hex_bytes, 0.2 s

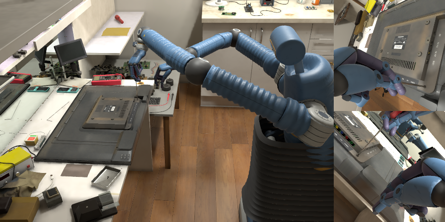R -61 866 1712, -35 94 -1, -94 -35 -4, 1, tips 16 30 144, 15 57 142, 6 35 82, -9 31 70. L -171 782 1628, 15 98 -10, 64 -2 77, 0, tips 17 -53 142, 24 -37 140, 6 -47 143, -9 -36 58. Camera 952, -1 52 85, 100 3 0

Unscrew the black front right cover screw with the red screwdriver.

7FF7FB7F7800800800FC880080080080080080080080080080080080082880F7F07AF80A604FFF800800800800800800800800800800800800
